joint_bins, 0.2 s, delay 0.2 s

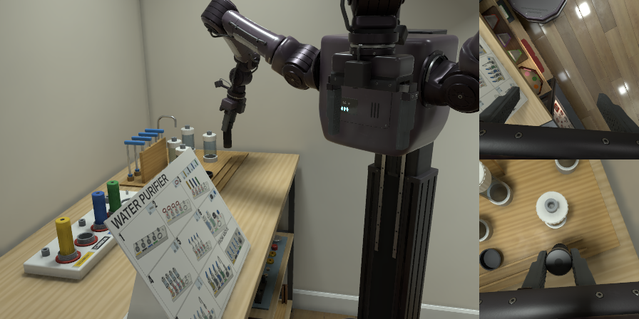R joints 146 54 69 104 57 4 -8, -35 -687 936, 9 -30 -95, -95 -30 0, 32. L joints 157 29 -139 99 -78 53 140, 462 222 1177, 0 0 -100, 0 100 0, 110. Torso joints 709. Base. Camera 1057 584 1363, -64 -70 -32, -74 68 -2

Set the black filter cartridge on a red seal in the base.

117 99 142 154 125 127 123 1 128 128 128 128 128 128 128 255 128 128 128 128
